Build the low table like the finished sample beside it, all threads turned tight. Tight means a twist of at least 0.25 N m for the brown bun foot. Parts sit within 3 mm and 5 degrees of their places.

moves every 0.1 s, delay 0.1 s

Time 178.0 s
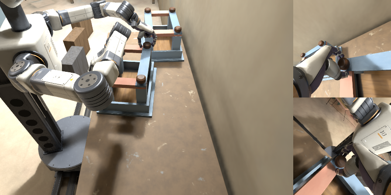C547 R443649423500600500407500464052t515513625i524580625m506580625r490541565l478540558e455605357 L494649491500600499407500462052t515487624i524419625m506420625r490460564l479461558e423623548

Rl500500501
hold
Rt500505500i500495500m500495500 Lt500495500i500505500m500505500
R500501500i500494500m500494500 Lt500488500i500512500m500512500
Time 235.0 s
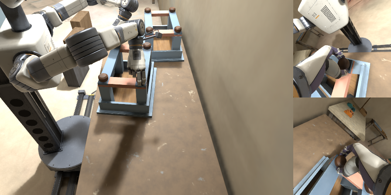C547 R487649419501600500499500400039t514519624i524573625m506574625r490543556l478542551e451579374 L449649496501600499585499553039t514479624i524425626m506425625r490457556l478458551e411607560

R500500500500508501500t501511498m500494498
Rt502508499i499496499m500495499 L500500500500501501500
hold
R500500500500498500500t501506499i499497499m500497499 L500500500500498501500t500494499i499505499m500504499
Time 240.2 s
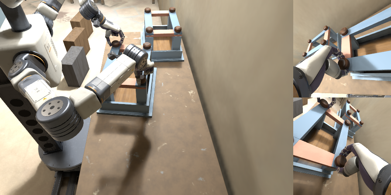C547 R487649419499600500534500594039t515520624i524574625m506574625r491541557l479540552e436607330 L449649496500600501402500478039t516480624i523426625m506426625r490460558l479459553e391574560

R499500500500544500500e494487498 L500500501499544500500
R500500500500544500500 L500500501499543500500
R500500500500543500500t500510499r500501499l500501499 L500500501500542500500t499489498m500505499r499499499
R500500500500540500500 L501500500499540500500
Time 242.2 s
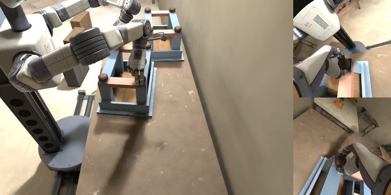C547 R488649419500600500484500401039t513519624i524573625m506573625r490542556l478542551e452580377 L450649496500600500592500540039t514480624i524425625m506426625r490457556l478458551e415608556

Rt502509498i500496499m500496499r500501500 L500500500500499500500t501492499i500506499m500504499
R500500500500495500500t501504500i500499500m500499500e498496500 L500500500500494500500t500497500i500502500m500502500
R500500500500488500500t500499500i500501500m500501500r500499500 L500500501500487500500t500501500i500499500m500499500
R500500500500472500500t499497500i500503500m500503500r500499500 L499500501500472500500t500503500i500497500m500497500e483496517
R500500500500456500500t499495500i500505500m500505500 L500500500500457500500t501505500i500495500m500495500
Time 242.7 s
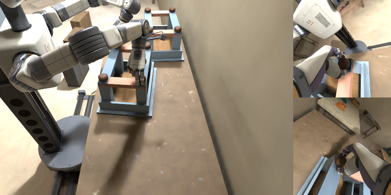C547 R487649419500600500492500400041t514518625i524574625m506574625r490543556l478542551e452579376 L450649496500600500588500548040t513480624i524425626m506425626r490457556l478458551e414608557

R499499500500449500500t500494500i500506500m500506500r500499502l500499501e488495470 L499499500500449500500t502506500i500495500m500494500r500501502l500501501e465497531
R499499500500447500500t501496500i500504500r500499506l501498505 L499499500500446500500i500497500m500496500r500502506l500502505
R499500500500447500500t501499500r500499505l500498504e484503458 L499500500500446499500t501502500m500499500r500502504l500501504e458493528
R500501499501447500500l501498506 L500501500500446499500r500502507l500501503
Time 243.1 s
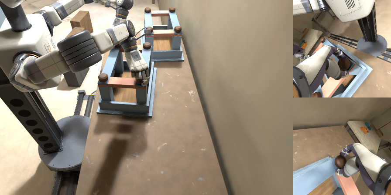C547 R487649419500600500559500419052t514513625i524580625m506580625r490541558l478541552e447578364 L449649496500600500536500593052t515486624i524420626m506419626r490458558l478459552e401606569

R500500499501449500500r500500502e481515452 L500499500499449500500l501502503e462487518
R500499499500451500500t501500500r500500502l501499504 L499499499499451500500r500501505l501502503
R499500500500454499500r500500502l500500502 L499500499499454499500r500500502e473476505
R500501499501459500500r500500502 L499500499500458499500r500500501l500500502
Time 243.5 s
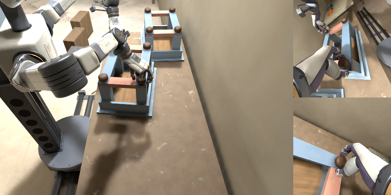C547 R487649419499600500599501483052t514513625i524580625m506581625r490540562l479539558e440584345 L449649496500600500461499592052t515487624i524419626m506420626r490460565l479462557e385601577

R500501499500460500500r500500502l500500501e483521470 L500499500500460500500r500500501
R501501499500461500500r500500502 L500500499499461500500l500499501
R501500500500461500500r500500502 L500500500500460500500l500499501
R501500499501460500500 L500500500500459500500e514485488
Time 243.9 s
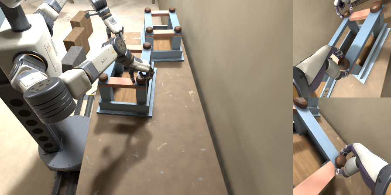C547 R487649419500600499591500542052t515513625i524580625m506581625r490540565l479539560e433593332 L449649496500600500416500555052t515487624i524419626m506420626r490460566l478462559e379591575

R501500499501459500500e500524491 L501500499500459500500
R501500499500458500500e508530497 L501500499500457500500
R501501499500456500500e515532504 L501500500500455500500
R501501499500453500500 L501500499500453500500
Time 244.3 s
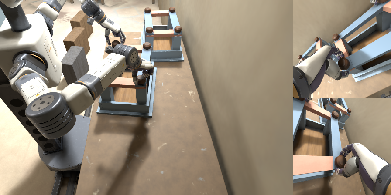C547 R487649419500600500551500586052t515513625i524580625m506581625r490540566l479539560e433603328 L449649496500600500400500496052t515487624i524419626m506420626r490460566l478461559e387583568

R500501500500450500500 L501500499500450501500
R500500501500448500500 L501501500500448501500e533481454
R500500501500447500500 L500501500500447501500
R501500500500447500500 L500500500500447500500
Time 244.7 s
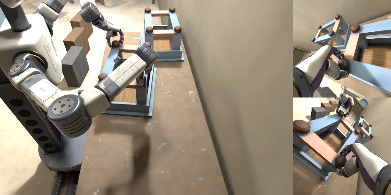C547 R487649419500600499481500598052t515513625i524580625m506581625r490540566l479539560e442610336 L449649496500600500428500431052t515487624i524419626m506420626r490460566l478461560e401573551

R501500500500447500500e528498540 L500500499500447501500e522494463
R500500501500447499500e524493542 L500501500500447501500e513484458
R500500501500460499500 L500500500500460500500e505484467
R500500500499481500500 L500499499500481500500
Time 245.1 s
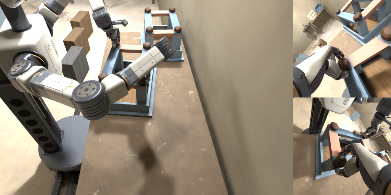C547 R488649419500600501417500556052t515513625i524580625m506581625r490540566l479539560e454610352 L449649496500600500498500400052t515487624i524419626m506420626r490460566l478461560e410569534

hold
hold
Rt500501500i500499500m501499500 Lt500499500i500501500m500502500
Rt500512500i500488500m501488500 L500500500500501500500t500488500i500512500m500512500
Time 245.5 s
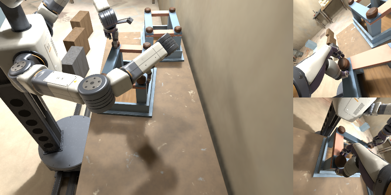C547 R488649419500600500409500542052t515513625i524580625m506581625r490540566l479539560e456609356 L449649495500600500515500401052t515487624i524419626m506420626r490460566l478461560e410567530

hold
R500500500500502500500t500502500i500499500m500499500 L500500501500502500500t500497500i500501500m500501500
R501500499500504500500t500502499i499501500m499500499r500500499l500500499 L500500500500504500500t500496499i499500499m500501498r500499498l501500499
R501500499500510500500t501508498i499499499m499499498r500500497l501500497 L500500499500510500500t500490498i499501499m500502498r500500497l501500497
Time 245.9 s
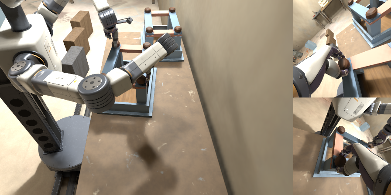C547 R487649419500600500410500543041t515519625i524574626m507575626r490540566l479539560e456609356 L449649496500600500513500401040t515482625i524427626m506426626r490460566l478461560e410567531

R500500500500518500500t501510498i499496499m500496498 L500500500500518500500i499504499m500504498
R499500500500532499500t501510498i499492499m500493498r500500497e486500474 L499500501500532500500t500489498i500506499m500507499r500500497
R499500500500545499500r500500497l501500497 L499500501500545500500r500500497l501500497
R499500499500552500500m500494499e472498460 L499500501500552499500m500506499r500500497e477501534
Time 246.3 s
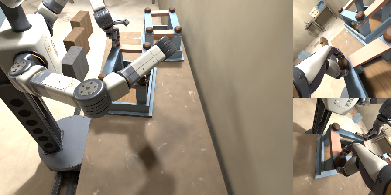C547 R488649419500600500425500566039t515521624i524576625m506575625r490540563l479539557e452609349 L449649495499600500485500401039t516480624i523426625m506426625r490460563l479461557e408567534

R500500499500553500500r500500497 L499500501500553499500t499488498r500500497
R500500500500553500500r500500497l500500498 L499500501500553500500m500505499r500500497l500500498
R500500500501552500500e472495472 L500500501500551500500e469519547
R500500500501549499500r499501497l500501498 L500500501500549500500
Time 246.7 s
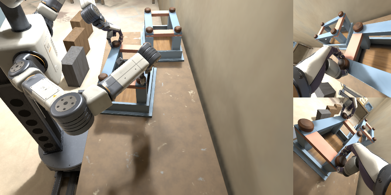C547 R488649419499600499492501600039t514521624i524575625m506575625r491540560l480539554e441609334 L449649495500600500420500439039t517480624i524426625m506426625r491460560l479461554e397570551

R500500500500545499500 L500500501500545500500t498488498r499499498l500499499
R500500500500544500500 L500500501499544500500e471527535
R500500500500543500500t502510498r500501499l500501499 L500500501499544500500
R500500500500544500500 L500500501499544500500t498489498r500499499l500499499
